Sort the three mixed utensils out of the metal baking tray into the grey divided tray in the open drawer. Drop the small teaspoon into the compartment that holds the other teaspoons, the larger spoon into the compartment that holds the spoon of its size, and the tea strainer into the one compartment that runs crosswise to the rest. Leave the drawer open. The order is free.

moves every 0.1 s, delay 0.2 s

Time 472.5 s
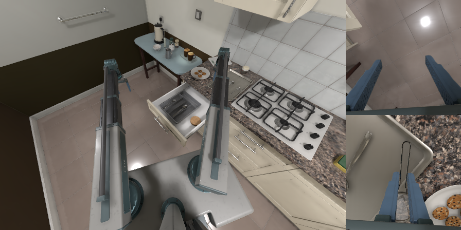C557 R591674453506600498404506528014e579611430 L397674420499600500404499471080e404611395

R466498483500480501500
R466498483500480501500
R466498483500481501500
R466498483500481500500
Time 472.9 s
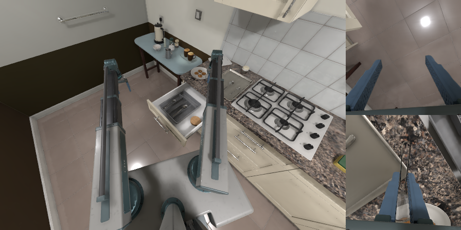C557 R576674446505600501400505500014e567611422 L397674420499600500404499471080e405611395

R466498483500481500500
R466498483500481500500
R466498483500481501500
R466498483500481501500
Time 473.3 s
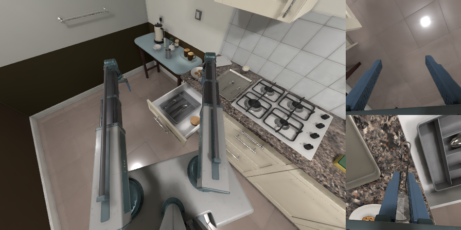C557 R562674440505600502404505472014e555611414 L397674420499600500404499471080e404611395

R468498484499482501500
R471498485499484500500
R477498488500487500500
R482498490500490501500
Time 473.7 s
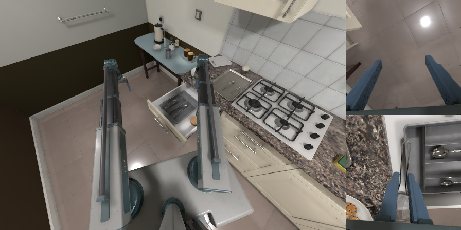C557 R549674433503600502415504448014e543611407 L397674420499600500404499471080e405611395

R490498495500495501500
R497498498
hold
hold
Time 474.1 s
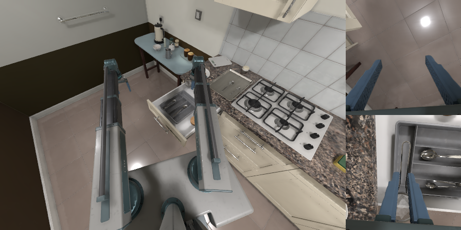C557 R541674430503600502423504436014e537611403 L397674420499600500404499471080e405611395

hold
hold
R500498498
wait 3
R501498500
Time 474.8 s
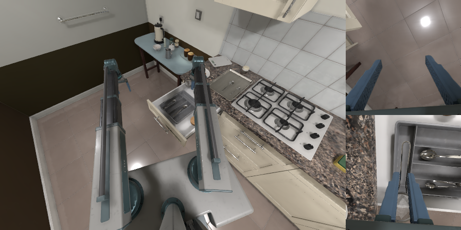C557 R541674429503600502423504436014e537611403 L397674420499600500404499471080e405611395

R502498501500499500500
R502498501
hold
hold
hold
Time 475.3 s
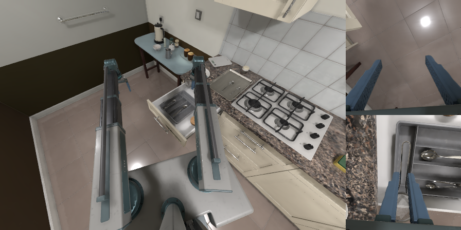C557 R541674430503600502424503435014e538611403 L397674420499600500404499471080e405611395

R500499499 L500500499
R500504499e499506500 L500504499e500506500
R500510499e499512500 L500510499e500512500
R500517499e499518500 L500517499e500518500
R500522499e499522500 L500523499e500522500
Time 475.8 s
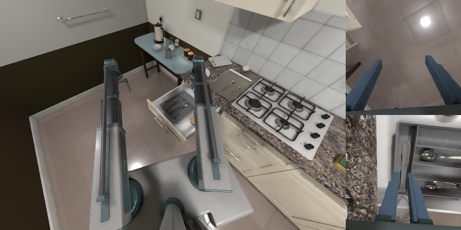C557 R542674430503600502424504435014e538611404 L397674420499600500404499471080e405611395

R500527499e500524501 L500527499e500524500
R500528499e500523501 L500528499e500523500
R500528499e500523501 L500528499e499523500
R500528499e499523501 L500528499e499523500
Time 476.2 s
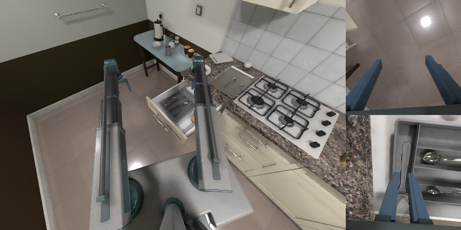C557 R541674430503600502424503435014e538610403 L397674420499600500404499471080e405610395

R500529499e499523501 L500529499e499523500
R500528499e499523501 L500528499e500523500
R500528499e499523501 L500528499e500523500
R500528499e499523501 L500528499e500523500
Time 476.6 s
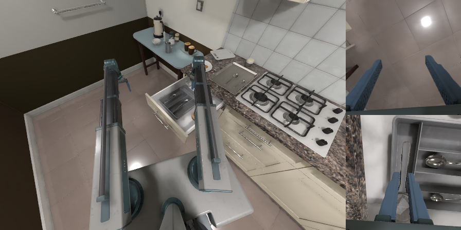C557 R541674430502600502424503435014e538610404 L397674420499600500404500471080e405610395

R500528499e499523501 L500528499e500523501
R500528500e499523501 L500528499e500523501
R500528500e500523501 L500528499e499523501
R500526499e499523500 L500526499e499523501
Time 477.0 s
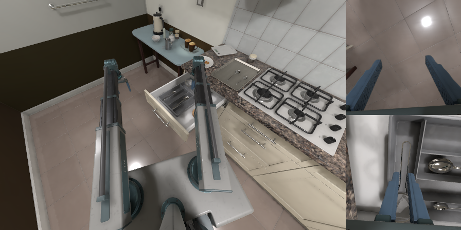C557 R541674430502600502424503435014e538610404 L397674420499600500404499471080e405610395

R500522499e499523499 L500522500e499523501
R500515499e499517500 L500515500e499517501
hold
hold
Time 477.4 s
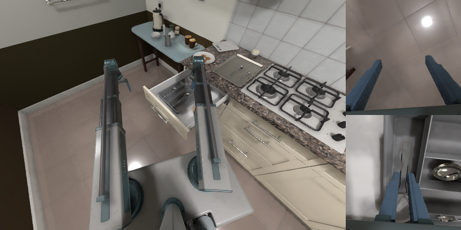C557 R541674430503600502424504435014e538610404 L397674420499600500404499471080e405610395

hold
L500498499
hold
R500498499500500500510
R500498499500500500508
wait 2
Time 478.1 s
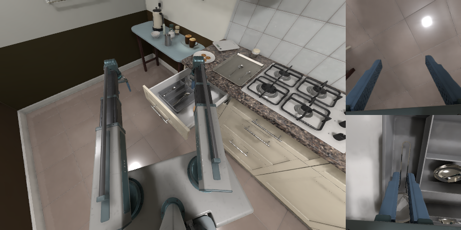C557 R541674430503600502424503435014e538611404 L397674420499600500404499471080e405611395

hold
hold
hold
hold
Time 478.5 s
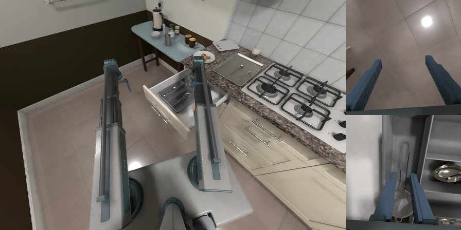C557 R541674430503600502424503435022e538611404 L397674420499600500404499471080e405611395

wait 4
R500497500 L500497499
R500492499e499494500 L500492499e499494500
R500486499e499488500 L500486499e499488500
R500479499e499482500 L500479499e499482500
R500473499e499478500 L500473499e500478500
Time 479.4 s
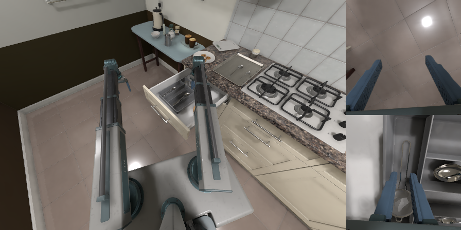C557 R541674430503600502424503435022e538611404 L398674420499600500404499471080e405611395

R500468499e499476500 L500468499e500476501
R500468499e499477500 L500468499e500477501
R500468500e499477500 L500468499e499477501
R500469500e499477500 L500469500e499477501
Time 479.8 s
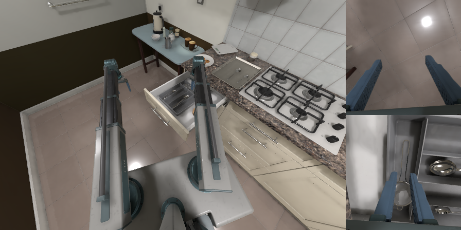C557 R541674430503600502424504435022e538611403 L397674420499600500404499471080e405611395

R500468499e499477500 L500468500e499477501
R500469499e499477499 L500469499e500477500
R500469499e499477499 L500469499e500477500
R500469499e499477500 L500469499e500477500
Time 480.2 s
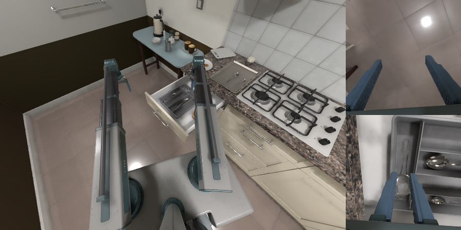C557 R541674430503600502424504435022e538611404 L397674420499600500404499471080e405611395

R500468499e499477499 L500468499e499477500
R500469499e499477500 L500469499e500477500
R500469499e499477500 L500469499e499477500
R500472499e500477500 L500472499e499477500
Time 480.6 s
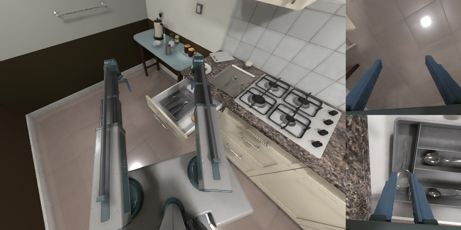C557 R541674430503600502424504435022e538611403 L397674420499600500404499471080e405611395

R500478499e500480500 L500478499e500480500
R500487499e500489500 L500487499e500489500
hold
hold
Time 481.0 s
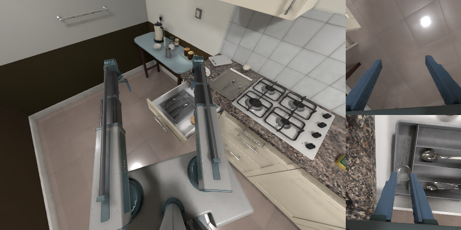C557 R541674430503600502424503435022e538611404 L397674420499600500404499471080e405611395

R507498500500504500505
R514498501500508500500
R523498503500512500500
R528498504500515500500
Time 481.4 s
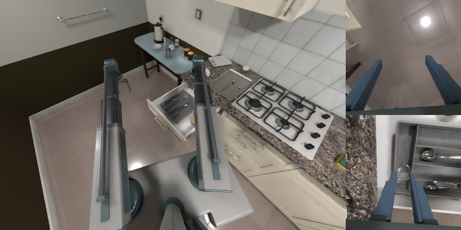C557 R542674430503600502423503437022e539611404 L398674420499600500404499471080e405611395

R532498505500518500500
R534498506500520500500
R536498506500520500500
R536498506500520500500
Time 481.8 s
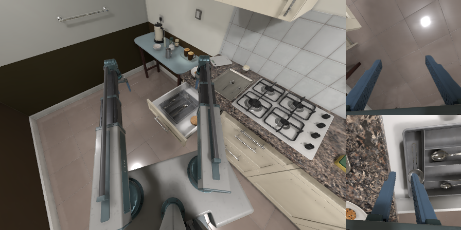C557 R553674432503600501411503454027e548611406 L397674420499600500404499471080e405611395

R536498505500520500500
R536498505500520500500
R535498505500520501500
R536498506500520501500
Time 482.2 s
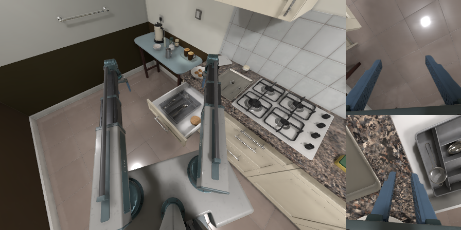C557 R568674435503600500402503482027e561611410 L397674420499600500404499471080e405611395

R535498506500520500500
R535497506501520500500 L499498499
R536497505501520500500
R536498505500520500500
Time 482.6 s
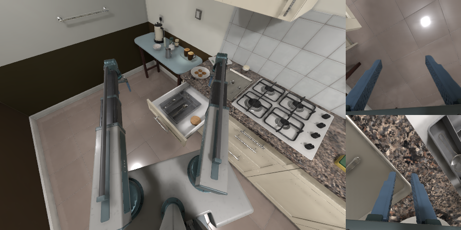C557 R583674438501600500401502511027e574611414 L397674420499600500404499471080e404611395

R535498506500520500500
R536498506500520500500
R535498506501520500500 L500498499
R535498506501520500500
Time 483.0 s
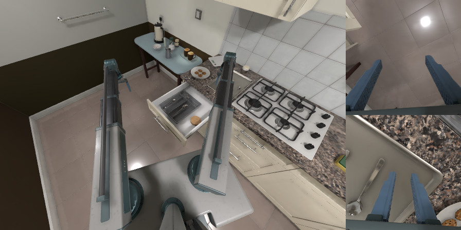C557 R598674440501600500408501539027e588611417 L397674420499600500404499471080e404611395

R533498505501519500500
R530498504500517500500
R524498503500514500500
R518498503500511500500
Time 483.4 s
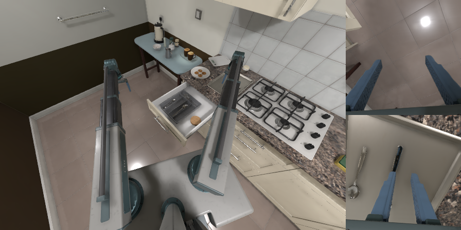C557 R612674443501600500423500563027e601611420 L397674420499600500404499471080e404611395

R509498501
hold
hold
hold
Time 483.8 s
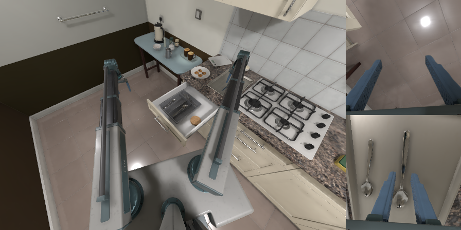C557 R620674444500600500433500575027e608611422 L397674420499600500404499471080e404611395

R499500499 L500501499
R499507499e500509500 L500507499e500509500
R500514499e500517500 L499515499e500517500
R500519499e501521500 L499519499e499521500
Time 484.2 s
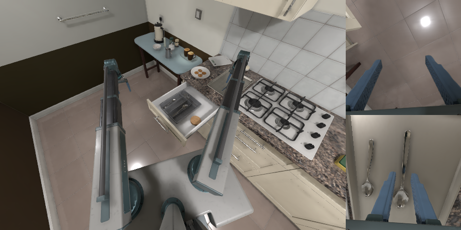C557 R620674444500600500433500574027e608611422 L397674420499600500404499471080e404611395

R500517499e500519500 L499517499e500519500
R499509499e500512500 L500510499e500512500
hold
hold
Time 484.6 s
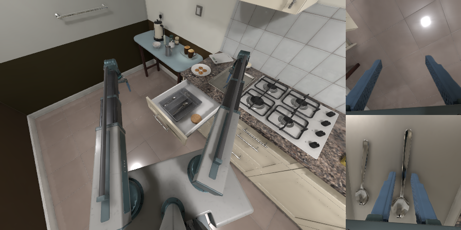C557 R620674444500600500433500574027e608611422 L397674420499600500404499471080e404611395

R500497499500500500473
hold
hold
hold
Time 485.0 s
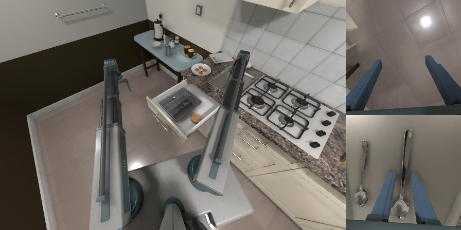C557 R620674444500600500433500574027e608611422 L397674420499600500404499471080e404611395

hold
hold
hold
hold
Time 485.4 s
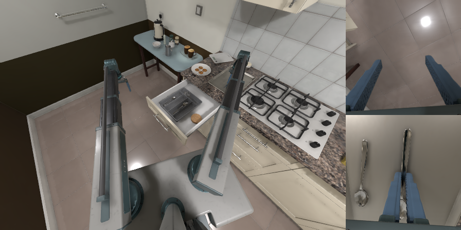C557 R620674444500600500433500574007e608611422 L397674420499600500404499471080e404611395

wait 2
R499497499 L499497499
R499492499e500494500 L499492499e500494500
R499484499e500486500 L499484499e500486500
R500478499e500480500 L500478498e500480500
R500477499e500480500 L500478498e500480500
R500483499e500486500 L500484499e500486500
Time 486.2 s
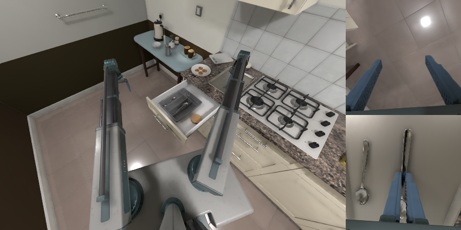C557 R620674444500600500433500574007e608611422 L397674420499600500404499471080e404611395

hold
hold
hold
hold
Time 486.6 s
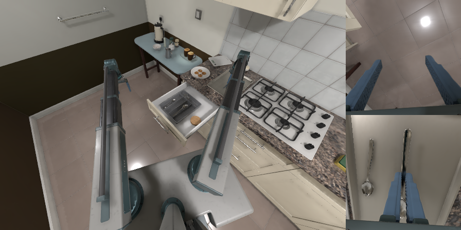C557 R620674444500600500433500574007e608611422 L397674420499600500404499471080e404611395

hold
R489497494
R478497490 L499498499
R465497485500501500500
R457497482
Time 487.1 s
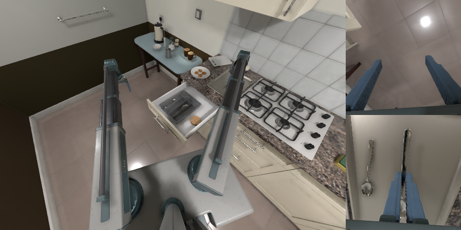C557 R619674444500600500433500574007e607611422 L397674420499600500404499471080e404611395

R450498479
R447498478
R446498477
R444498477
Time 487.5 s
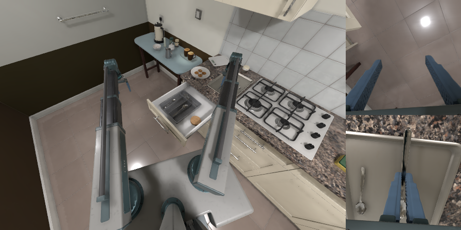C557 R602674437500600500434500575007e592611414 L397674420499600500404499471080e404611395

R446498477501501501500
R446498477
R445498477
R445498478
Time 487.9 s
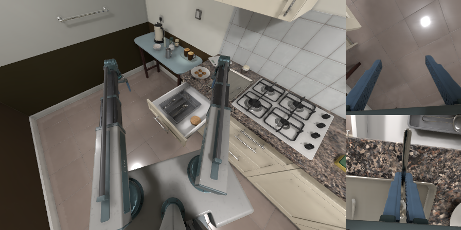C557 R580674428500600500434500575007e572611404 L397674420499600500404499471080e404611395

R445498477
R446498477500501500500
R446498477
R446498478
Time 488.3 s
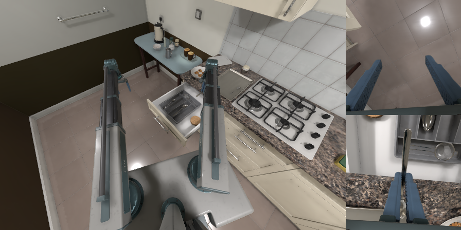C557 R557674419500600501435499576007e552611394 L397674420499600500404499471080e404611395

R446498477
R446498477
R450498479500501501500
R454498481
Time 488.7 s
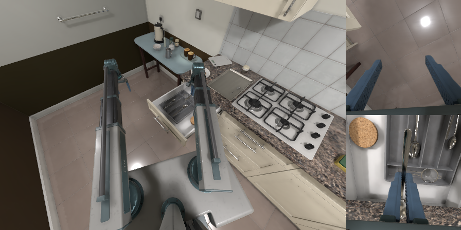C557 R535674410500600501435500576007e533611385 L397674420499600500404499471080e404611395

R463499484
R472498488
R485498493
hold
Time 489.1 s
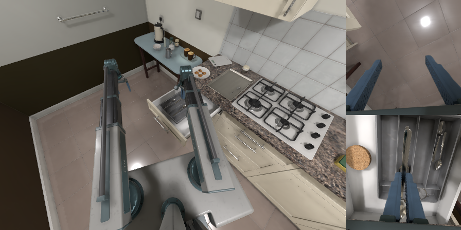C557 R516674403500600501436499577007e518611377 L397674420499600500404499471080e405611395

hold
hold
R500500499 L500499499
R500504499e499506501 L500504499e500506500
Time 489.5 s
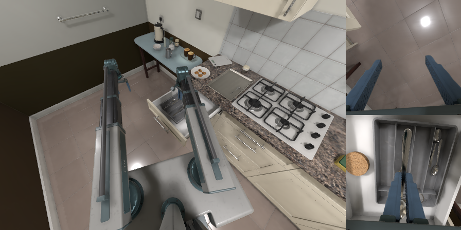C557 R512674401500600501436499577007e515611376 L397674420499600500404499471080e405611395

R500511499e499512501 L500510499e500512500
R501517499e499519501 L500517499e500519500
R501523499e499522501 L500523499e500522500
R500528499e499523502 L500528499e500523500
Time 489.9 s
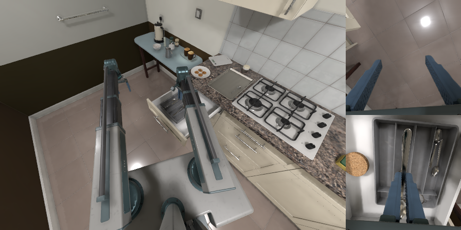C557 R512674401500600501436499577007e515611376 L397674420499600500404499471080e404611395

R500528500e499523502 L501528499e500523500
R500529500e499523502 L501529499e500523500
R500528499e499523501 L500527499e500523500
R500529499e499523501 L500528499e500523500
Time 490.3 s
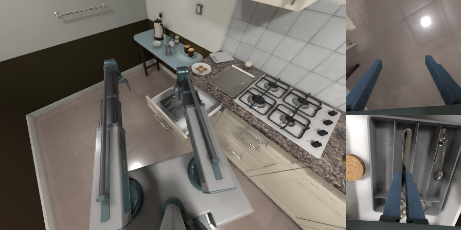C557 R512674401500600501436499577007e515611376 L397674420499600500404499471080e405611395

R500528499e499523501 L500528499e500523501
R501528499e499523501 L500528500e500523501
R501528499e499523501 L500528499e500523501
R500528499e499523501 L500528499e500523500
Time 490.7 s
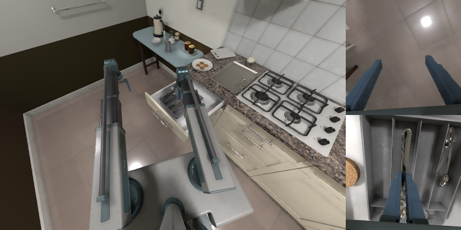C557 R512674401500600501436499577007e515611376 L397674420499600500404499471080e405611395

R500528499e499523501 L500528499e500523500
R500528499e499523501 L500528500e500523501
R500525499e499523501 L500525499e500523500
R500520499e499521501 L500519499e500521500
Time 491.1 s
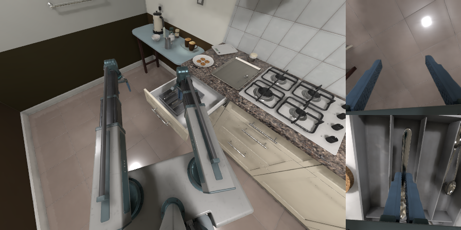C557 R512674401500600501436499577007e515611376 L397674420499600500404499471080e405611395

R500512499e499513501 L500511499e500513500
hold
hold
hold
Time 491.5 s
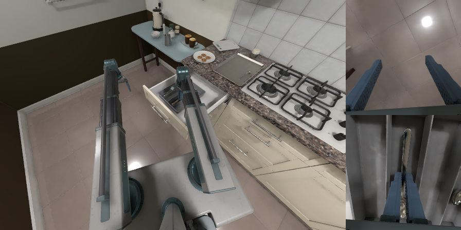C557 R512674401500600501436499577007e515611376 L397674420499600500404499471080e405611395

R500498500
hold
R500498499500500500510
hold
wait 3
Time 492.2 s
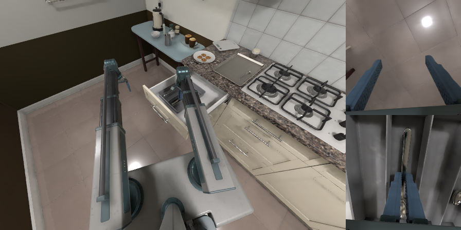C557 R512674401500600501436499577007e515611376 L397674420499600500404499471080e404611395

hold
hold
hold
hold
